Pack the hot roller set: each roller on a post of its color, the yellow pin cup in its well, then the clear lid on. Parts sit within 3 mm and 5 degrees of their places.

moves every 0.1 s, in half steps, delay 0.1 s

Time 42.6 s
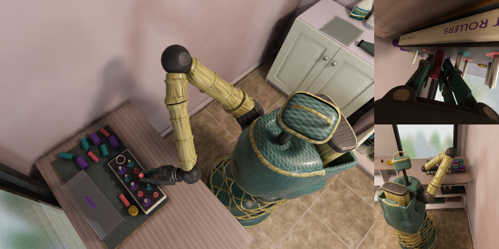C562 R458778328410543505494500400022e493673412

hold
hold
R500500500500500500510
R500500500500500500504
hold
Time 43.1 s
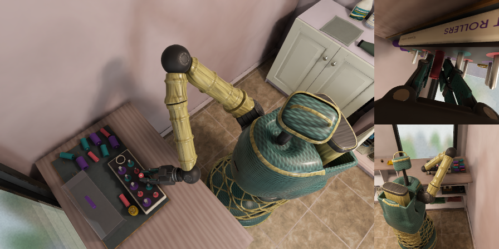C562 R458778328410543505494500400026e493673412

hold
R501494498
R501486498
R501472498
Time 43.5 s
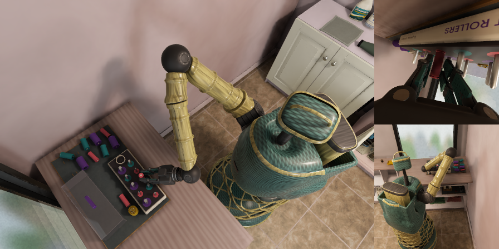C562 R458777328410543505494500400026e494673413

R501456498
R500448500
R497448503498502499500
R489454509497504497500e519488540
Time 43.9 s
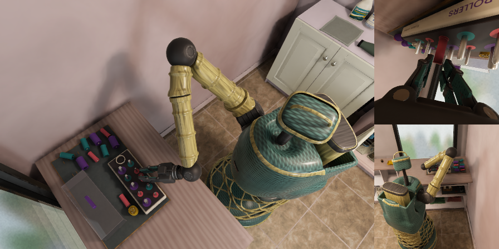C562 R458767328410543506494500400026e499668418

R480462520494510495500e509498547
R467478535491516489500
R457492547486522485500
R450498555482526484529
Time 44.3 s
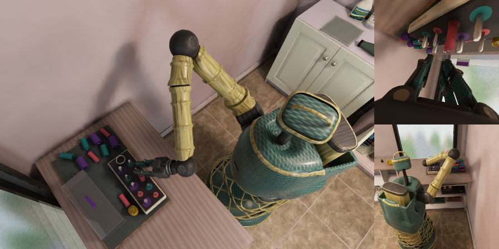C562 R452762335415550512482494402026e500669430

R448500555482528484500
R448502555483528483500
R449502557483528483500e489532556
R448502558485528484500
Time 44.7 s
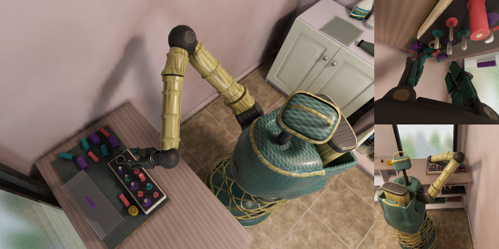C562 R440762347426563522460485410055e498675443

R449502557485526484500
R450502555482526484500
R449504557482528484500
R448514555485528484500
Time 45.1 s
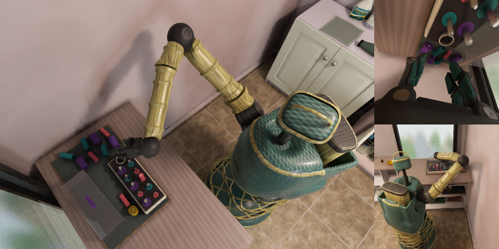C562 R427763361442576527438480424055e496682453

R449526554485528484500
R450540555482526484500
R450550555482526484500e479552534
R456552549486524485500e478548526
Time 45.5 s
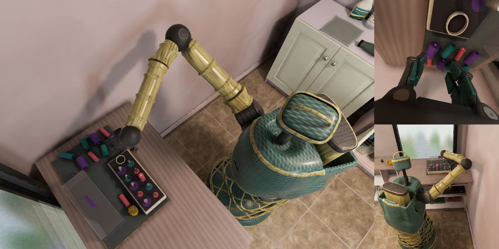C562 R417771371456585527423480439055e493691460

R467550535491518489500
R479542522494512495500
R491528508
R499516502498500499500
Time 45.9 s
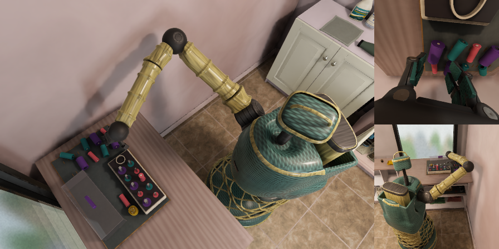C562 R412780377463589527417481448055e489697462

hold
R500500500
hold
hold
